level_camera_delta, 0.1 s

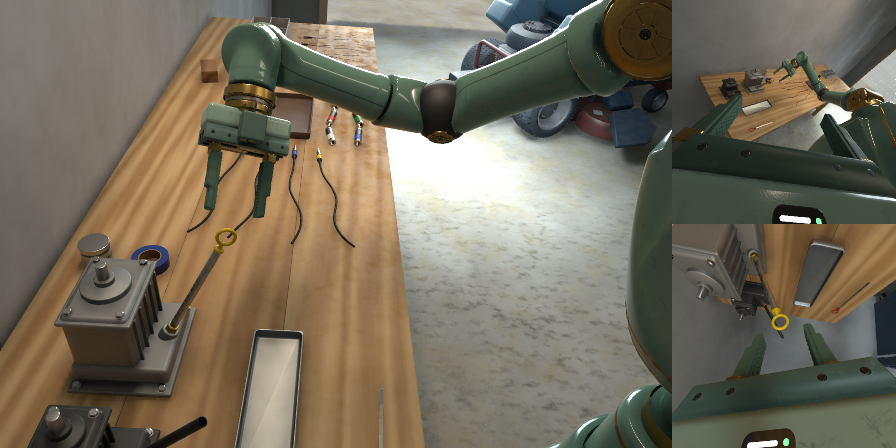R -104 417 567, -7 70 -71, 92 31 22, 54. L 282 75 117, -61 36 71, 69 -20 70, 110. Camera 646, 4 61 79, 100 -6 0

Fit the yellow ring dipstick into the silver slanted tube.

R512463520500500500500 L500500500
